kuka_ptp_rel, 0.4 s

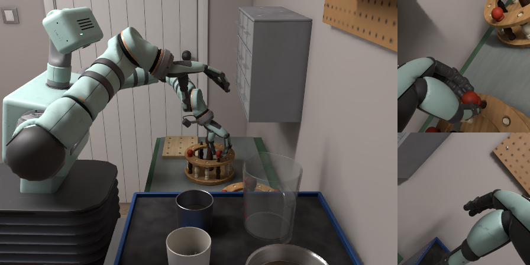R joints 91 92 -34 124 103 -87 77, 496 -236 444, 43 8 -90, 88 17 43, 81, tips 13 -10 103, 18 89 104, 3 90 105. L joints 89 60 -76 114 76 -78 91, 547 112 135, 0 0 -100, -97 24 0, 16, tips 13 -25 105, 20 -54 105, 5 -53 105. Torso joints 181. Base. Camera 484 -1071 710, -1 92 -39, 100 1 0

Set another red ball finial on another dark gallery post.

L: PTP_REL {A1 -0.90, A2 -0.45, A3 -0.28, A4 -0.05, A5 -1.39, A6 0.35, A7 0.42}
L: GRIP(0.9)
